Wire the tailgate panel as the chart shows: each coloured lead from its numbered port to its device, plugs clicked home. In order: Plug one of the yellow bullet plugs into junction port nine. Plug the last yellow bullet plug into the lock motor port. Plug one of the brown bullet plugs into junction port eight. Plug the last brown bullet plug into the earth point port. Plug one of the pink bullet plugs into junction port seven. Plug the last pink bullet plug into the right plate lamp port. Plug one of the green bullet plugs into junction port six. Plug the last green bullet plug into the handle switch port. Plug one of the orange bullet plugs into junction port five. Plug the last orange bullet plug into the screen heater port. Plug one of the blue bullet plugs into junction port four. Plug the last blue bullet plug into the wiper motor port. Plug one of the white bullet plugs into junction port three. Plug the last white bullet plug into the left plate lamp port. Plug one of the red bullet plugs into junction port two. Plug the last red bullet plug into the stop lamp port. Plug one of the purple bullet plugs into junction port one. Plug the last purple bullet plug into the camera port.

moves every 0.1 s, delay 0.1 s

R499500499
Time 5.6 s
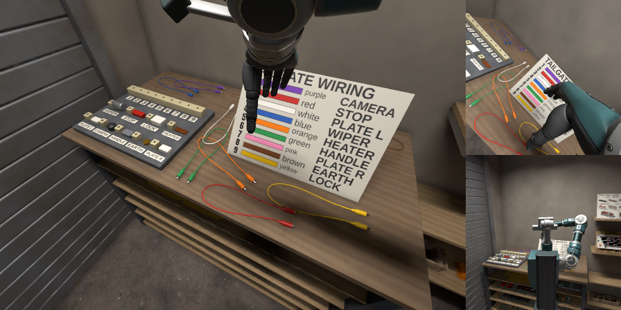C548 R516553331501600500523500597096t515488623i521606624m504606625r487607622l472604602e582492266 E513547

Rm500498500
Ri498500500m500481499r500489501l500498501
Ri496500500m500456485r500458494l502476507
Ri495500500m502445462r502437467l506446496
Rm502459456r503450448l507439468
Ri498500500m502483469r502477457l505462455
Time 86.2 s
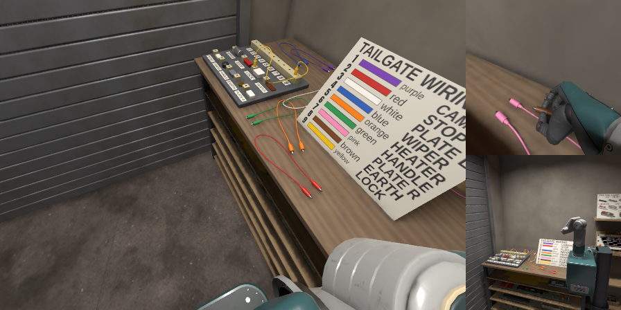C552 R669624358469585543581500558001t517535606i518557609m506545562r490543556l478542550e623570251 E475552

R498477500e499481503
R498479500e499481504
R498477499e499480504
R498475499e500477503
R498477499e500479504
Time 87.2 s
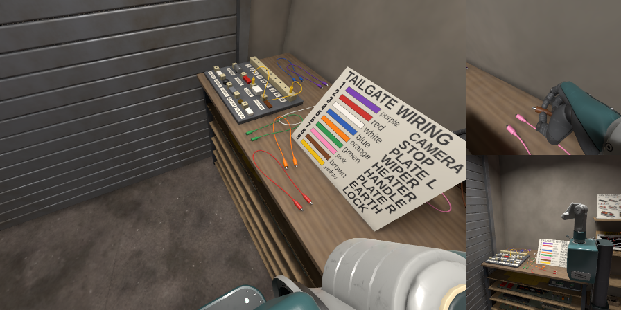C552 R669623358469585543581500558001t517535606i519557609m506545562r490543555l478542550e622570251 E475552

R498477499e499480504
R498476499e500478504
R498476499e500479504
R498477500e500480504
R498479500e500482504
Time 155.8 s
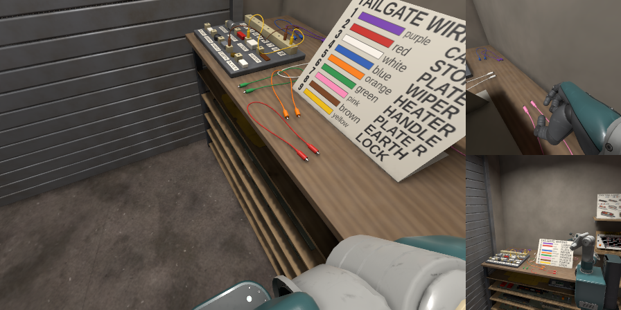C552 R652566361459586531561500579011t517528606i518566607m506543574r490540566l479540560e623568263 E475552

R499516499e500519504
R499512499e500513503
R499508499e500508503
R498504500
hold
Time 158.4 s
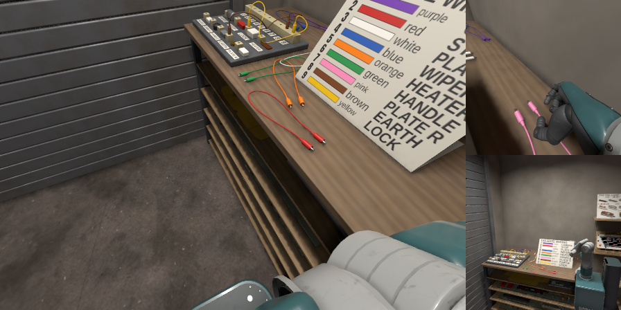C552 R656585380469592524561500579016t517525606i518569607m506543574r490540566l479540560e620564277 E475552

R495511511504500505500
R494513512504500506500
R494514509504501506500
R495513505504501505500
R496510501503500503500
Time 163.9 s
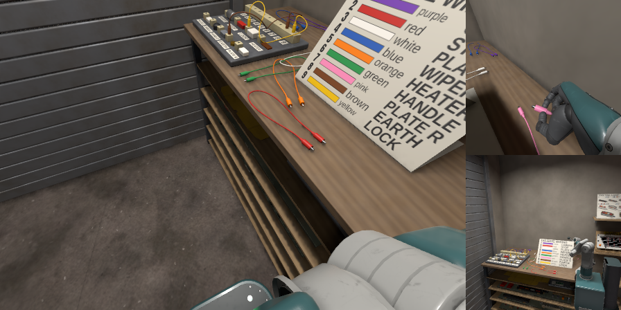C552 R656566365460586531561499579001t518535605i519557608m506546563r490543555l478542550e621568272 E475552

R501483484t503515493i504484489
R500487488
R499492492t502510495i502488492m500500499
R499496496t502505498i502492495
R499499499499500500500
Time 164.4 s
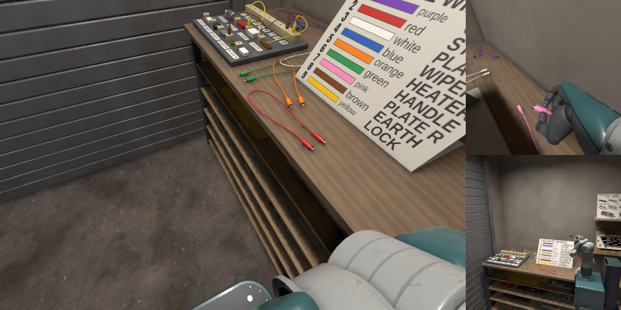C552 R656562361460586531561499579001t518535605i520557608m506546562r490543555l478542550e621568272 E475552

hold
Rm500500501
R499499499
R499496499e501494499
R499492499e501490499
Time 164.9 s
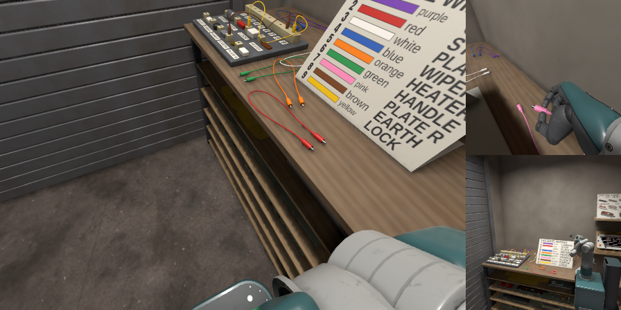C552 R656562361460586531561500579002t518535606i520557608m506546563r490543555l478542550e621567272 E475552

R498488500e500487500
R498485500e500485501
R499483499e500483502
R499479499e499481503
R499475499e499477504
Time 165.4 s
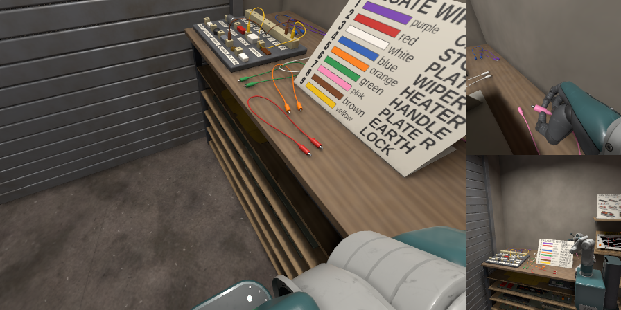C552 R656561361460586531561500579002t518534606i520557608m506546563r490543555l478542550e621568272 E475552

R499474500e499475503
R499476499e500475502
R499475499e500475501
R499478499e500477501
R498478500e500477502
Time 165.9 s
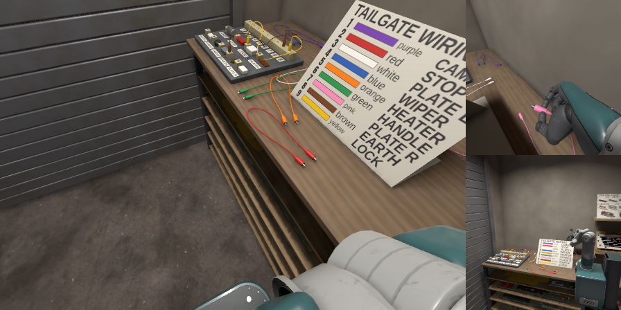C552 R656560361460586530561500579002t518534606i520557608m506546563r490543555l478542550e621566272 E475552

R499478500e500477502
R499480499e500479501
R499479499e500479501
R499481499e500481501
R498484499e499483502
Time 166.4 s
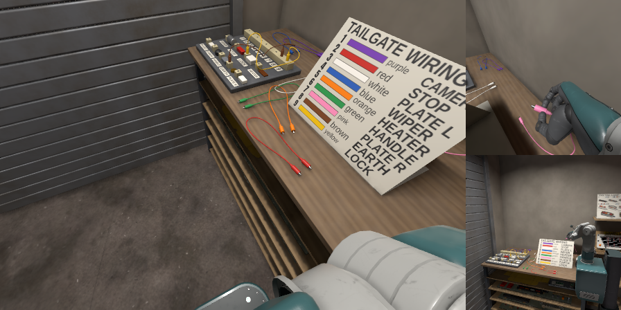C552 R656559361460586531561500579002t518534606i520557608m506546563r490543555l478542550e621566272 E475552

R499482499e499481501
R499477499e500476501
R498477499e500476502
R498477499e500476502
R499475500e500474502
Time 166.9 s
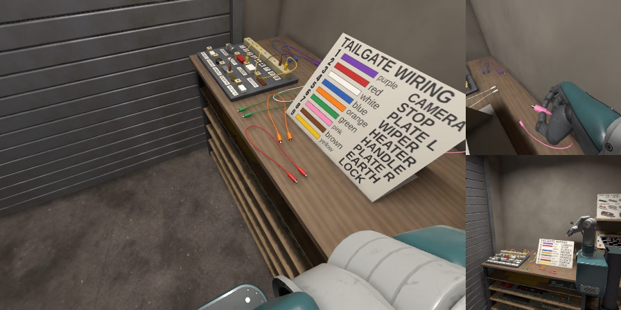C552 R656560361460586531561500579002t518534606i520557608m506546563r490543555l478542550e621567272 E475552

R499476500e500475502
R498479499e500479502
R498481499e500481502
R499483499e500482501
R499483499e500482502
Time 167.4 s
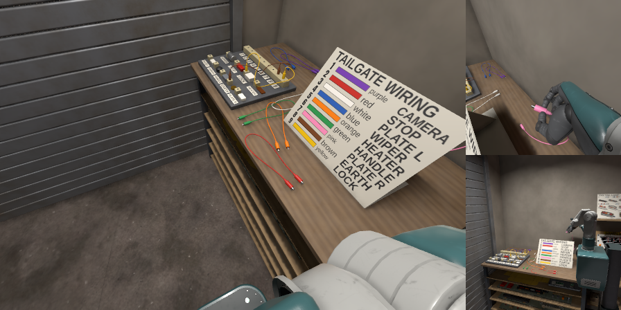C552 R656560361460586531561500579002t518534606i520557608m506546563r490543555l478542550e621566272 E475552

R499484499e499483502
R498480499e499479502
R498477499e500476501
R498477499e500476501
R499477499e500476502
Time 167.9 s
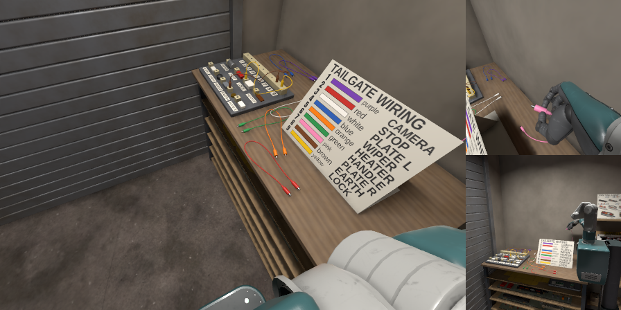C552 R656560361460586531561500579002t518534606i520557608m506546563r490543555l478542550e621566272 E475552

R499477500e500476503
R498480500e500479502
R498482499e499481502
R499479499e499479502
R499478499e500477502
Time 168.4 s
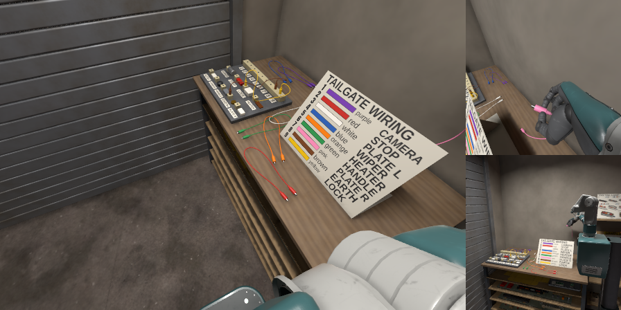C552 R656560361460586531561500579002t518534606i520557608m506546563r490543555l478542550e621566272 E475552

R498480499t502505498i501492494e500479502
R498482499e500481502
R499483499e499482501
R499480499e500478501
R498478499e500477502
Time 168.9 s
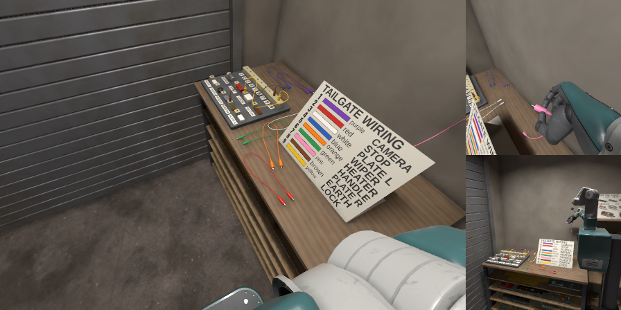C552 R656560361460586531561500579002t519534606i519557608m506546563r490543555l478542550e621566272 E475552

R498479499e500478503
R498481499e499480503
R499482499e500479500
R498485499e500480499
R498489499e500485500
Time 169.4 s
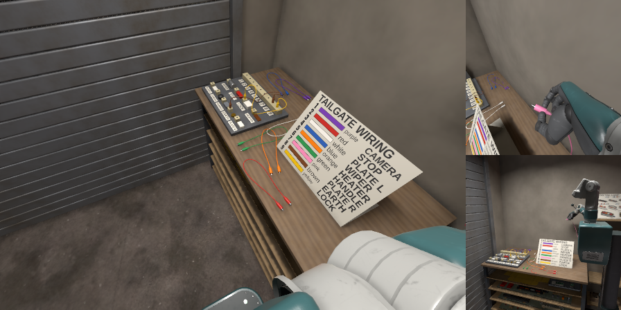C552 R656562361460586530561500579002t519534606i519557608m506546563r490543555l478542550e621567271 E475552

R498492499e500490502
R499496499
hold
hold
hold
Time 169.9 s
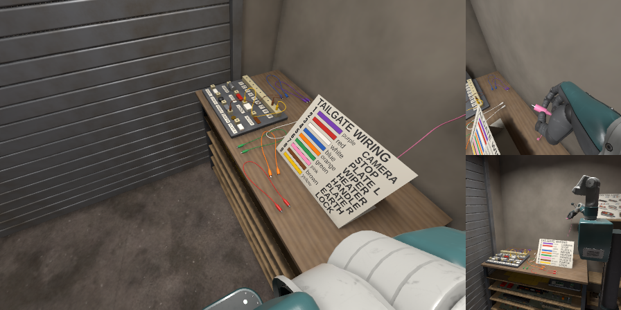C552 R656562361460586531561500579002t519534606i519557608m506546563r490543555l478542550e621567271 E475552

hold
hold
hold
hold
hold
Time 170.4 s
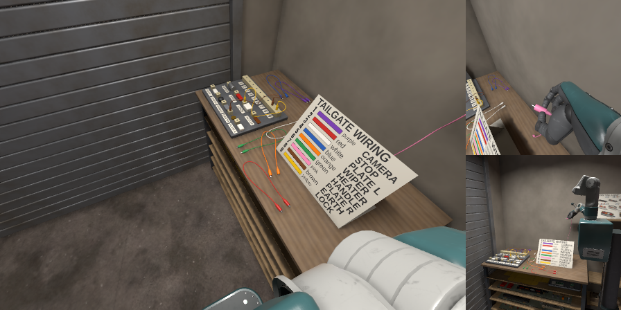C552 R656562361460586531561500579002t519534606i519557608m506546563r490543555l478542550e621567271 E475552

hold
hold
hold
hold
hold
